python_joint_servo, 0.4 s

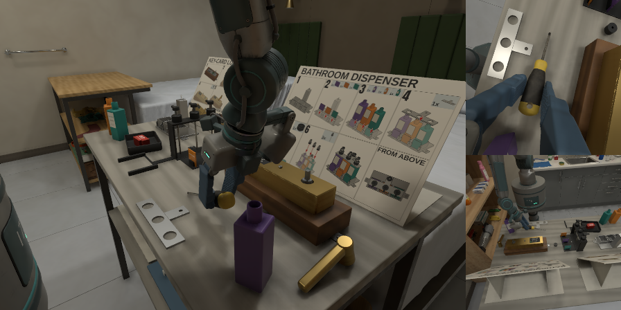R joints 21 49 115 44 30 35, 486 -82 68, 4 37 -93, 99 -12 -1, 31. Torso joints 262. Camera 195 -447 357, 60 69 -40, 75 -66 -2
arm.servo_j([0.368, 0.848, 1.999, 0.775, 0.531, 0.605])
arm.gripper.move(0.031)
torso.move(0.262)

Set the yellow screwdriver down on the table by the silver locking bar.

arm.servo_j([0.342, 0.931, 1.984, 0.767, 0.390, 0.613])
arm.gripper.move(0.021)
